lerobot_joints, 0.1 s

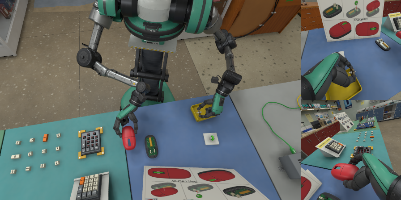R joints 54 20 -73 98 -7 -96 151, 574 -34 916, 71 27 -65, 35 -94 -1, 53, tips 15 13 124, 24 80 125, 6 81 125, -10 43 56, -22 42 51. L joints -17 42 23 126 59 -69 39, 407 303 909, 3 -55 -83, -95 -28 15, 10, tips 15 -30 124, 16 -64 125, 7 -45 63, -10 -42 56, -22 -42 51. Torso joints 278. Base. Camera 794 80 1670, -48 -4 -88, -15 99 3
{"right_j1.pos": 54.3, "right_j2.pos": 19.9, "right_j3.pos": -72.9, "right_j4.pos": 97.9, "right_j5.pos": -6.5, "right_j6.pos": -96.4, "right_j7.pos": 150.8, "right_grip.pos": 55, "right_thumb_x.pos": 15.3, "right_thumb_y.pos": 12.8, "right_thumb_z.pos": 124.4, "right_index_x.pos": 23.9, "right_index_y.pos": 80.0, "right_index_z.pos": 125.3, "right_middle_x.pos": 6.1, "right_middle_y.pos": 80.7, "right_middle_z.pos": 125.4, "right_ring_x.pos": -10.2, "right_ring_y.pos": 43.4, "right_ring_z.pos": 55.6, "right_little_x.pos": -22.0, "right_little_y.pos": 42.0, "right_little_z.pos": 51.1, "left_j1.pos": -17.4, "left_j2.pos": 41.8, "left_j3.pos": 22.9, "left_j4.pos": 126.4, "left_j5.pos": 59.2, "left_j6.pos": -68.9, "left_j7.pos": 39.4, "left_grip.pos": 10, "left_thumb_x.pos": 15.2, "left_thumb_y.pos": -29.6, "left_thumb_z.pos": 123.9, "left_index_x.pos": 15.8, "left_index_y.pos": -64.4, "left_index_z.pos": 125.1, "left_middle_x.pos": 6.6, "left_middle_y.pos": -44.9, "left_middle_z.pos": 62.7, "left_ring_x.pos": -10.4, "left_ring_y.pos": -42.4, "left_ring_z.pos": 55.8, "left_little_x.pos": -22.2, "left_little_y.pos": -41.8, "left_little_z.pos": 50.7, "t1.pos": 278.3, "forward.pos": 0.0, "left.pos": 0.0, "turn_left.pos": 0.0}

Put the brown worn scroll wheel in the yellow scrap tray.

{"right_j1.pos": 54.3, "right_j2.pos": 19.8, "right_j3.pos": -72.9, "right_j4.pos": 97.8, "right_j5.pos": -6.5, "right_j6.pos": -96.4, "right_j7.pos": 150.8, "right_grip.pos": 40, "right_thumb_x.pos": 17.5, "right_thumb_y.pos": 42.8, "right_thumb_z.pos": 118.3, "right_index_x.pos": 22.9, "right_index_y.pos": 64.9, "right_index_z.pos": 123.3, "right_middle_x.pos": 6.5, "right_middle_y.pos": 64.7, "right_middle_z.pos": 121.4, "right_ring_x.pos": -10.5, "right_ring_y.pos": 42.8, "right_ring_z.pos": 55.7, "right_little_x.pos": -21.3, "right_little_y.pos": 41.1, "right_little_z.pos": 51.8, "left_j1.pos": -25.0, "left_j2.pos": 40.1, "left_j3.pos": 30.4, "left_j4.pos": 127.9, "left_j5.pos": 61.5, "left_j6.pos": -69.4, "left_j7.pos": 32.9, "left_grip.pos": 0, "left_thumb_x.pos": 16.1, "left_thumb_y.pos": -39.3, "left_thumb_z.pos": 121.8, "left_index_x.pos": 17.2, "left_index_y.pos": -55.0, "left_index_z.pos": 122.8, "left_middle_x.pos": 6.6, "left_middle_y.pos": -45.0, "left_middle_z.pos": 62.7, "left_ring_x.pos": -10.6, "left_ring_y.pos": -42.6, "left_ring_z.pos": 55.7, "left_little_x.pos": -21.9, "left_little_y.pos": -41.7, "left_little_z.pos": 50.5, "t1.pos": 278.3, "forward.pos": 0.1, "left.pos": -0.1, "turn_left.pos": 0.0}
